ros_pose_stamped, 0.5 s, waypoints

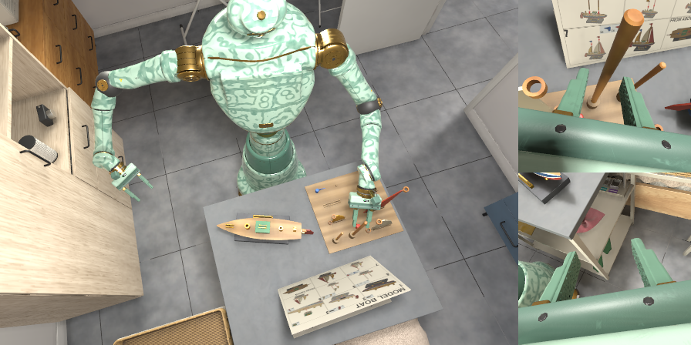R 354 -534 192, 55 56 -62, 71 -70 0, 62. L 557 331 182, 76 -14 -63, -18 -98 0, 38. Base. Camera 803 7 1414, -37 -4 -93, 7 100 -7
right_pose: {position: {x: 0.3538, y: -0.5339, z: 0.1925}, orientation: {x: -0.830, y: -0.346, z: -0.405, w: 0.168}}
right_gripper: {position: 0.0622}
left_pose: {position: {x: 0.5570, y: 0.3310, z: 0.1816}, orientation: {x: 0.899, y: -0.080, z: 0.429, w: 0.039}}
left_gripper: {position: 0.0380}
base: {forward: 0.0000, left: 0.0000, turn_left: 0.000}

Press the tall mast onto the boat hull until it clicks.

right_pose: {position: {x: 0.3535, y: -0.5339, z: 0.1919}, orientation: {x: -0.830, y: -0.346, z: -0.404, w: 0.167}}
left_pose: {position: {x: 0.5768, y: 0.3277, z: 0.1616}, orientation: {x: 0.899, y: -0.078, z: 0.429, w: 0.042}}
base: {forward: 0.0000, left: -0.0003, turn_left: -0.001}
